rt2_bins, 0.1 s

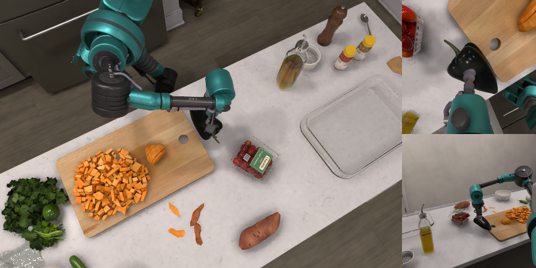R 411 -317 92, -7 -20 -98, -94 -33 13, 0. Camera 489 -710 1031, -9 35 -93, 96 27 1

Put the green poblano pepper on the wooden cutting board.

0 117 116 128 128 128 119 255
